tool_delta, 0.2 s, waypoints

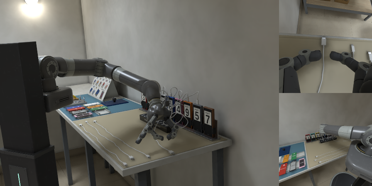R 86 486 1319, 17 74 -65, -91 -14 -39, 18, tips 0 -21 157, 30 125 157, 0 20 160, -30 125 157. Base. Camera 537, -1 19 98, 100 7 0

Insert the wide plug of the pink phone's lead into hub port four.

R501500505500500500501t500499500i500501500m500500500r500500500 B500500500
